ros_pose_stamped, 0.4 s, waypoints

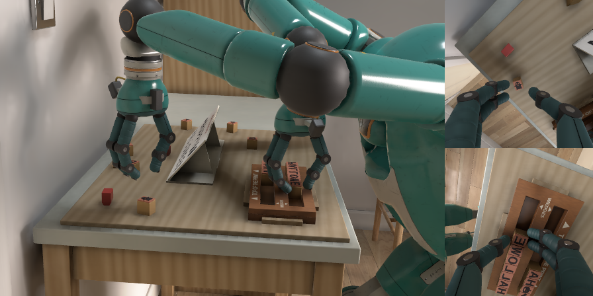R 339 162 50, -1 0 -100, 98 21 -1, 28, tips 0 -23 146, 12 22 146, -12 22 146. L 606 196 89, 0 0 -100, -78 -63 -1, 31, tips 0 25 146, 12 -23 146, -12 -23 146. Base. Camera 559 1097 382, -9 -96 -28, -100 8 3
right_pose: {position: {x: 0.3394, y: 0.1615, z: 0.0498}, orientation: {x: -0.629, y: -0.777, z: 0.001, w: 0.004}}
right_gripper: {position: 0.0277}
right_thumb: {thumb_x: 0.0000, thumb_y: -0.0229, thumb_z: 0.1457}
right_index: {index_x: 0.0115, index_y: 0.0217, index_z: 0.1463}
right_middle: {middle_x: -0.0115, middle_y: 0.0220, middle_z: 0.1464}
left_pose: {position: {x: 0.6055, y: 0.1965, z: 0.0889}, orientation: {x: -0.903, y: 0.431, z: -0.001, w: 0.002}}
left_gripper: {position: 0.0309}
left_thumb: {thumb_x: 0.0000, thumb_y: 0.0247, thumb_z: 0.1460}
left_index: {index_x: 0.0115, index_y: -0.0231, index_z: 0.1462}
left_middle: {middle_x: -0.0115, middle_y: -0.0234, middle_z: 0.1464}
base: {forward: 0.0000, left: 0.0000, turn_left: 0.000}

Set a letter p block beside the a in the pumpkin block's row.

right_pose: {position: {x: 0.3395, y: 0.1637, z: 0.0524}, orientation: {x: -0.631, y: -0.776, z: 0.001, w: 0.004}}
right_gripper: {position: 0.0270}
right_thumb: {thumb_x: 0.0000, thumb_y: -0.0231, thumb_z: 0.1457}
right_index: {index_x: 0.0115, index_y: 0.0203, index_z: 0.1463}
right_middle: {middle_x: -0.0115, middle_y: 0.0220, middle_z: 0.1473}
left_pose: {position: {x: 0.6060, y: 0.1943, z: 0.0889}, orientation: {x: -0.901, y: 0.433, z: -0.003, w: 0.001}}
left_gripper: {position: 0.0307}
left_thumb: {thumb_x: 0.0000, thumb_y: 0.0248, thumb_z: 0.1460}
left_index: {index_x: 0.0115, index_y: -0.0232, index_z: 0.1462}
left_middle: {middle_x: -0.0115, middle_y: -0.0231, middle_z: 0.1463}
base: {forward: 0.0001, left: -0.0003, turn_left: 0.000}
